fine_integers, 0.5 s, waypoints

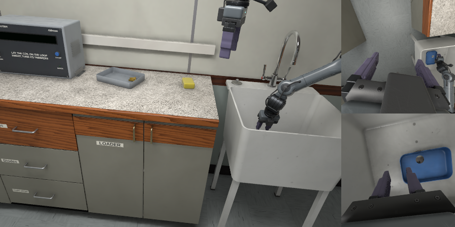R 275 -583 729, 11 -33 -94, -94 -34 1, 40. L 456 -83 1239, 0 0 -100, 0 -100 0, 94. Base. Camera 340 648 1417, 32 -81 -50, -91 -40 6
27492,-58320,72853,23824,-16628,4215,4011,45577,-8258,123942,31411,1,-9,9400,0,0,0

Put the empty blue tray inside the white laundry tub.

31768,-60441,83277,23806,-16642,4138,4010,45583,-8255,123951,31419,1,-3,9400,10,4,0
